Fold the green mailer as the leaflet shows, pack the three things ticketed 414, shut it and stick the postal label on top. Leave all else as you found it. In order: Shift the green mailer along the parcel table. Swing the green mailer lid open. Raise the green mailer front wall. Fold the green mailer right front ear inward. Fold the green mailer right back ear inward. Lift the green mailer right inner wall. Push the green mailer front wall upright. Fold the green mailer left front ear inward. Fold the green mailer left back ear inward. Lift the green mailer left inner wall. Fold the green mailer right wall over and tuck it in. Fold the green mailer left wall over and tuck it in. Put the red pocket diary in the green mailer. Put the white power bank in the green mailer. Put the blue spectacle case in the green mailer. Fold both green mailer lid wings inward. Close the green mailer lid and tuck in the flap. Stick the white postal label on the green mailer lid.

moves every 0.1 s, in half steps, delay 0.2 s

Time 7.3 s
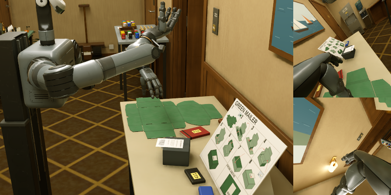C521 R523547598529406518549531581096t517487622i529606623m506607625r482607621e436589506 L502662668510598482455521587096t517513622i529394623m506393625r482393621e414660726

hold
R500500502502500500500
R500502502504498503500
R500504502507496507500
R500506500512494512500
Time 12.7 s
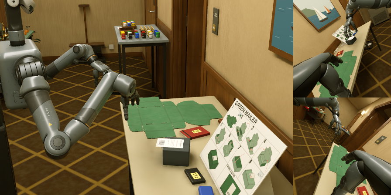C521 R476662626502598520508480598096t517487622i529606623m506607625r482607621e418660537 L435662712517598488419521556096t517513622i529394623m506393625r482393621e331660723

B464497572
B467498564
B470498558
B474498551
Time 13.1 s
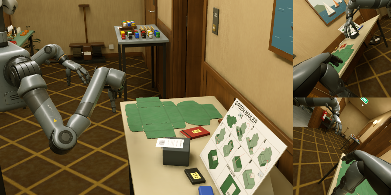C521 R457662646497598520486480597096t517487622i529606623m506607625r482607621e421660547 L398662720519598492409521536096t517513622i529394623m506393625r482393621e294660707

B479498543
R502502499 L503500501 B484499532
B489499521
R504502500 B494499512
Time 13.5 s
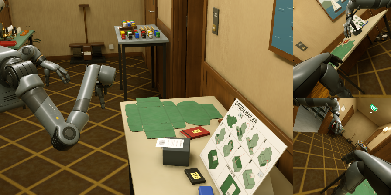C521 R441662657494598520470480593096t517487622i529606623m506607625r482607621e422660553 L370662721520598496404521520096t517513622i529394623m506393625r482393621e270660691

L504502500500502500500 B500499506
R503500501 B508499505
B517499509
R504502503 B528500516
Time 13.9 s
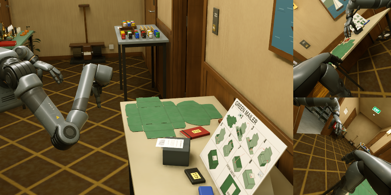C521 R437662659493598519467479592096t517487622i529606623m506607625r482607621e421660555 L364662720521598497404521517096t517513622i529394623m506393625r482393621e265660687

B537500522
B545501526
R500502504 L500502504 B552501527
B559502530
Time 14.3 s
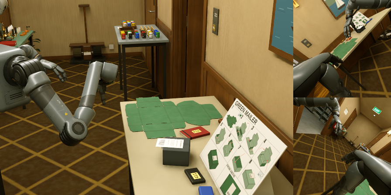C521 R442662669493598519464479591096t517487622i529606623m506607625r482607621e429660565 L368662729521598497403521515096t517513622i529394623m506393625r482393621e269660694

B563502531
B567503532
B568503532
B570503531
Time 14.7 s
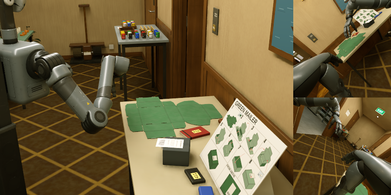C521 R452662698491598519457479588096t517487622i529606623m506607625r482607621e447660593 L373662751521598499403521508096t517513622i529394623m506393625r482393621e278660708

B569503529
B566503527
B562502525
B556502522
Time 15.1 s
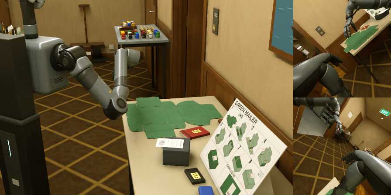C521 R461662733489598518449480584096t517487622i529606623m506607625r482607621e465660627 L377662779521598500402521499096t517513622i529394623m506393625r482393621e286660727

B551502520
B543502517
L500498498 B535501512
B525501507
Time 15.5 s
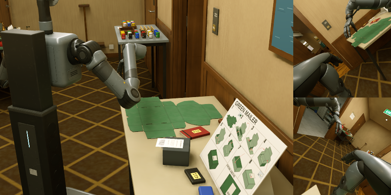C521 R466663762488598517443480580096t517487622i529606623m506607625r482607621e478660657 L379662802521598502403521491096t517513622i529394623m506393625r482393621e292660743

B515501504
hold
B500501495
B499501487
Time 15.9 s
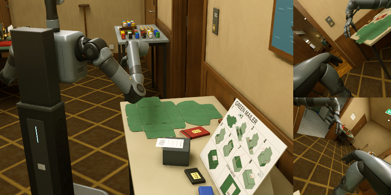C521 R468663776488598516441480578096t517487622i529606623m506607625r482607621e483660671 L380663813521598502403521488096t517513622i529394623m506393625r482393621e295660751

B500501476
R504502501 L504502501 B500501466
B500501457
B500501449
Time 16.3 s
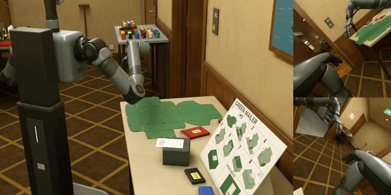C521 R471662772488598517444480580096t517487622i529606623m506607625r482607621e483660667 L384662812521598502403521492096t517513622i529394623m506393625r482393621e297660754

R501498496 B500501442
L500498500 B500501436
B501501430
L502500499 B501501425
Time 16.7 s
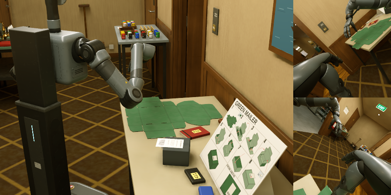C521 R483662757491598518456480588096t517487622i529606623m506607625r482607621e479660652 L403662810521598499402521506096t517513622i529394623m506393625r482393621e308660765

B500501420
B500501418
B500501417
R499500498500502500500 B501501418
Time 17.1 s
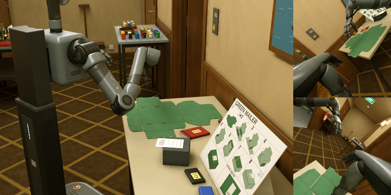C521 R496663733495598520476480595096t517487622i529606623m506607625r482607621e469660631 L430662802520598494406521527096t517513622i529394623m506393625r482393621e327660779

B501501418
B501501421
B501501424
B501501429
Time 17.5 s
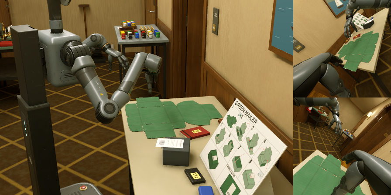C521 R504663702500598520501480598096t517487622i529606623m506607625r482607621e453660610 L457662785518598489416521549096t517513622i529394623m506393625r482393621e351660788

B501501434
B501501441
B501501449
L499500502 B500501456
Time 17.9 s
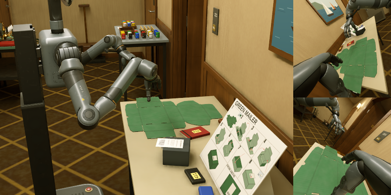C521 R504663675505598520522480595096t517487622i529606623m506607625r482607621e434660596 L476662766515598486428521566096t517513622i529394623m506393625r482393621e374660792

R499500502 B500501465
R499498502 B501501474
R501498503 L499500502 B501501484
R503500503500498500500 L501500504
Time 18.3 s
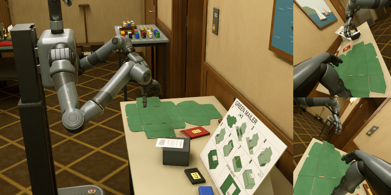C521 R501663657507598519535480591096t517487622i529606623m506607625r482607621e421660589 L486662751513598484438521576096t517513622i529394623m506393625r482393621e388660791

hold
L497500501
hold
hold
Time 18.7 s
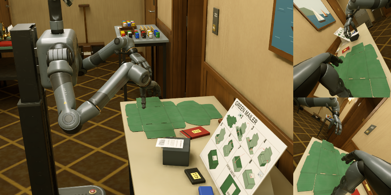C521 R501662654508598519537479591096t517487622i529606623m506607625r482607621e419660588 L488662749513598483440521577096t517513622i529394623m506393625r482393621e392660791

R500500500
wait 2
Lt504498501i500498499 B500500500
Lt530479502i501494497m500493499r500498499
Lt555450491i503477487m500482496r499488495
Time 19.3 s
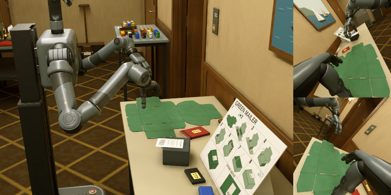C521 R501662655508598519537479591096t517487622i529606623m506607625r482607621e420660588 L488662749513598483440521577096t517513622i529394623m506393625r482393621e391660791

Lt554423471i503469480m500467487r498481491
Lt520414455i503471478m500469484r497469480
Lt486432461i502486487m500479487r498480486
Li501495494m500487489r499490492
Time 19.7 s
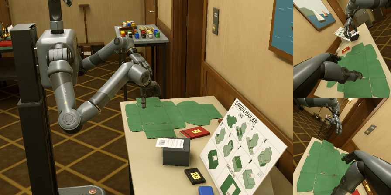C521 R501662655508598519537479591096t517487622i529606623m506607625r482607621e420660588 L488662749513598483440521577076t574466614i531374613m506373620r481381616e391660791

Li500497496m500493493r499493493
Lt493495498i500497496
Rt503502501i500502499 Lt496498499
Rt530521502i501506497m500507499r500502499 Lm500499499r500499499
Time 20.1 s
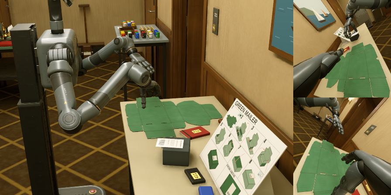C521 R501662655508598519537479591096t517487622i529606623m506607625r482607621e420660588 L488662749513598483440521577028t562399575i533360599m506349603r479359601e391660791

Rt555551492i502523487m500517496r499512495
Rt554577471i503531480m500533487r498520491 Lt499499500
Rt520587455i503529478m500531484r497531480 Lt499499500
Rt486568460i502515486m500521487r498520486
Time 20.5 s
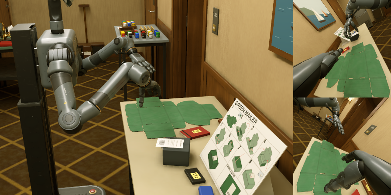C521 R501662655508598519537479591089t550508624i530612621m506615623r482611619e420660588 L488662749513598483440521577029t559398574i533358597m506347601r478355597e391660791

Rm500513489r499511491
Rt485514493i500503496m500508493r499507493 Lt499500500
Rt493504499i500503496
R499516508502496501500t494503500i500502498 L499506508500498500500
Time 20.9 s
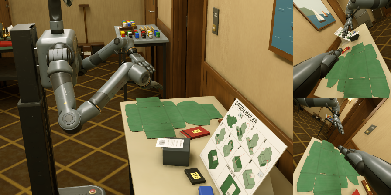C521 R501662655508598519537479591029t566598576i533640600m506648606r479639602e420660588 L488662749513598483440521577028t559397574i533358597m506347601r478356597e391660791

R495550526504486501500t496502500i500501499 L499516527502492501500
R493576540506480502500 L499526542501488503500
R493586546508478503500 L499530546501486503500
R495586547508478503500 L499530546502486501500
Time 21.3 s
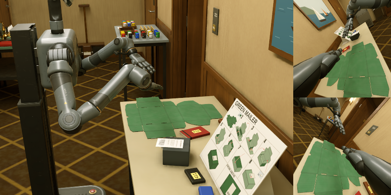C521 R501667657506598521533478592029t559603574i533643597m506653602r478644597e419661589 L488664751513598484438520576028t558397574i533358597m506347601r478356597e390660791

R493584544508476501500 L499530546502486501500
R494584542508476501500t501500500 L500528544501488503500
R493586544508478503500 L500528544503488503500
R494582542508478503500t501500500 L500530542503486503500
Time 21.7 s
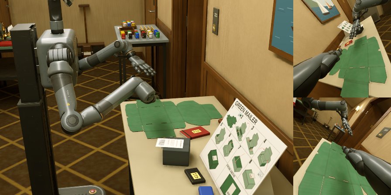C521 R499686667500596526517474595028t558603574i533643597m506653602r478645597e420664594 L488670762513598486430519569028t558397574i533358597m506347601r478356597e384661790

R495578540508478503500t499500500e521516539 L502530539502486501500
R496568530506482502500t499500500 L506528534500492500500
R497558520t499500500 L507528528499500497500
R499550510 L509528522497506495500
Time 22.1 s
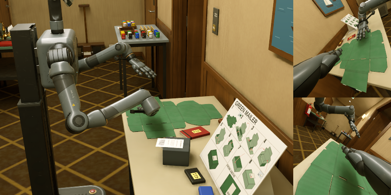C521 R498704676493595532501468595029t559603574i533643597m506653602r478645597e424668601 L488677771513599489424517562028t558397574i533358597m506347601r478356597e381661790

R499542504 L509528516496508494500
R498536499 L511528512496508494500
R499530497501500498500 L514528509497508495500
R494524498m500497503r500499501 L513530506497508495500
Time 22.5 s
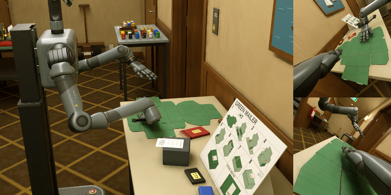C521 R497715679492594532498467595028t558603574i533643597m506653602r478645597e425669605 L490683776515598486426520564028t558397574i533358597m506347601r478356597e381662789

R488518498m500497504r500497503 L513536506495506496500
R472514495m500496504r500496505 L513538504495506496500
R450512492 L513536504497506497500
R434510490i500497503m500495505 L511532504497506497500
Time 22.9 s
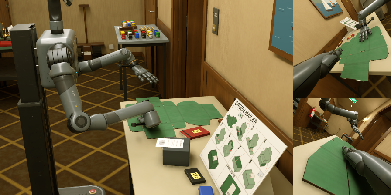C521 R497718679493593535498464593031t558603574i534645594m506656597r478648593e424670605 L493690777518597483430525567028t558397574i533358597m506347601r478356597e383662788

R428510488493496502500m500494506r501495507 L511530504497506497500
R426512488i500497504m500493507r501493507 L511530504497506497500
R426512488m500493507r501493507 L513530504497506497500
R426512488i500497503m500492506r501493507 L511530504497506497500
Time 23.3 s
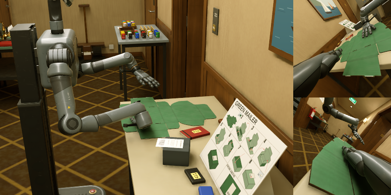C521 R486718678494593536498464593030t558603574i533644595m506655599r478647594e413670601 L495697778519596479434528570028t558397574i533358597m506347601r478356597e387663787

R424514487i500498502m500495503r501495506 L511528504499506497500
R428514488491494501500r501494506 L509528503499504497500
R434512490492494499500i500498503m500498501r501494507 L510526501497504497500
R452510492492492493500m500496505 L510522501497504497500
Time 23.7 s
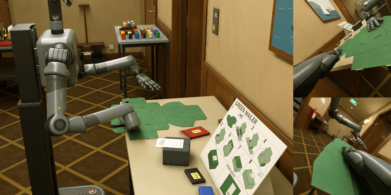C521 R472718676494593536498463593029t558603574i533643596m506654599r478646595e401669597 L498703779520595476438531572028t558397574i533358597m506347601r478356597e391664786

R482508496492486480500m500495505 L508522501498504499500
R506508502493484470500i499496504m500495506e498498499 L506520500498504499500
R516508503494484466500m500495506r501494507e501500503 L507520498
R516506503496484467500e504500499 L506518500
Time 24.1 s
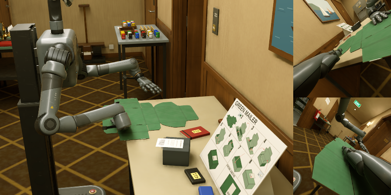C521 R463718675499593536491464593030t558603574i534644595m506654598r478645596e393666594 L500708779521594474441534573028t558397574i533358597m506347601r478356597e394665785

R516506503495484465500t499501500m500499502 L504518499499502497500
R518506504495484465500i499496505m500499502 L504518499
R518506502495484465500t500501500i499495505m500498503 L507518498498502499500
R516506501495486471500m500497504r500498502 L505514497498502499500
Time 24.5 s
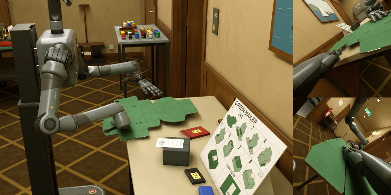C521 R468718676519590539474467591028t558603574i533644595m506652601r478641600e392666594 L501713778522594472443535574028t558397574i533358597m506347601r478356597e397665784

R508508501495492484500t501500500m500497504
Ri499495505m500496504r500499501
Ri499495506m500496505r500499501
Rt499500500i499495506r500499500
